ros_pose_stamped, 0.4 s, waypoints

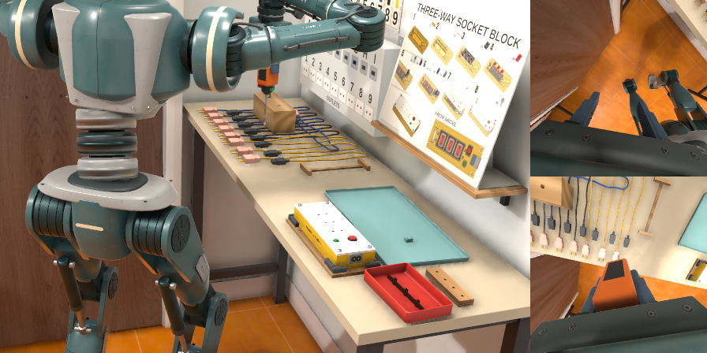R 352 -247 262, 0 0 -100, -50 -87 0, 42. L 330 194 218, 1 0 -100, -50 -87 0, 66. Base. Camera -1431 -660 732, 90 20 -39, 24 -97 6
right_pose: {position: {x: 0.3516, y: -0.2469, z: 0.2616}, orientation: {x: -0.966, y: 0.260, z: 0.000, w: 0.001}}
right_gripper: {position: 0.0419}
left_pose: {position: {x: 0.3296, y: 0.1937, z: 0.2177}, orientation: {x: -0.967, y: 0.256, z: -0.005, w: 0.001}}
left_gripper: {position: 0.0658}
base: {forward: 0.0000, left: 0.0000, turn_left: 0.000}

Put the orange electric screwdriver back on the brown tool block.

right_pose: {position: {x: 0.3510, y: -0.2475, z: 0.2626}, orientation: {x: -0.966, y: 0.259, z: 0.000, w: 0.001}}
right_gripper: {position: 0.0294}
left_pose: {position: {x: 0.3293, y: 0.1933, z: 0.2179}, orientation: {x: -0.967, y: 0.256, z: -0.005, w: 0.002}}
base: {forward: 0.0104, left: 0.0164, turn_left: 0.052}
